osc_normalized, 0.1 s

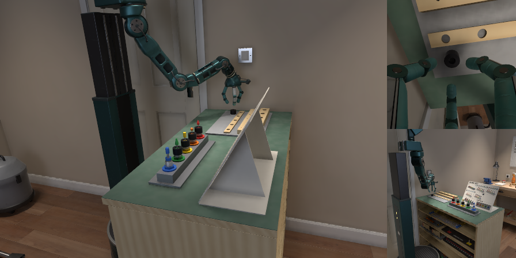R 451 350 944, 0 0 -100, -57 -82 0, 55, tips 0 -36 153, 31 18 152, -31 18 153. Base. Camera 905 -1141 1332, -41 85 -33, 91 42 -7

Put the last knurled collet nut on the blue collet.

[0.000, -0.001, -0.068, 0.000, 0.000, 0.000, 0.39, 0.000, 0.006, 0.000, -0.006, 0.000, 0.000, 0.006, -0.006, 0.000, 0.000, 0.000, 0.000]
